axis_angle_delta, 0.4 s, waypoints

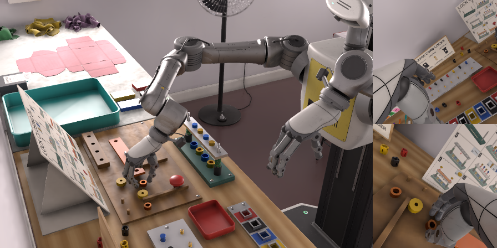R 749 -82 20, 0 0 -100, 100 -7 0, 27, tips 15 29 134, 26 73 135, 7 72 135, -11 44 71. L 519 320 296, 0 0 -100, -100 0 0, 104, tips 9 10 133, 25 -112 135, 7 -113 135, -11 -113 131. Base. Camera 1088 926 882, -37 -76 -53, -90 44 0

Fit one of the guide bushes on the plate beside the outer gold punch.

right position: -0.1 -0.1 -0.3; gripper: 1.6; thumb: 0.1 0.4 0.0; index: 0.0 -0.7 0.0; middle: 0.0 -0.8 0.0; ring: 0.0 0.0 -0.1
left position: 0.0 0.0 0.0
base: 0.0 0.0 0.0
